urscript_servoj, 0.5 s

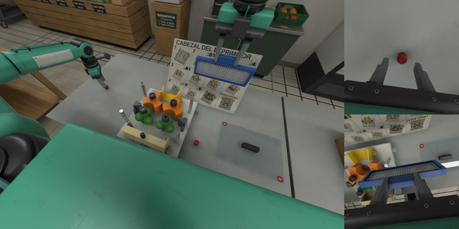R joints 121 22 -95 101 -61 92 -98, 498 -25 1173, 1 0 -100, -8 -100 0, 49. L joints 98 79 -113 88 92 -75 -42, 525 612 872, 0 0 -100, -77 -64 0, 52. Torso joints 611. Base. Camera 121 25 1388, 51 17 -84, 32 -95 0
servoj([2.1127, 0.3894, -1.6632, 1.7559, -1.0670, 1.5978, -1.7166]) # right
rq_move(141) # right
servoj([1.7150, 1.3803, -1.9702, 1.5307, 1.6039, -1.3100, -0.7364]) # left
rq_move(134) # left
set_torso([0.611])
set_base([0.000, 0.000, 0.0000])

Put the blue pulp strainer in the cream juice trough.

servoj([2.1333, 0.2035, -1.6333, 1.8528, -1.0296, 1.4767, -1.4608]) # right
rq_move(164) # right
servoj([1.7156, 1.3802, -1.9700, 1.5314, 1.6036, -1.3111, -0.7354]) # left
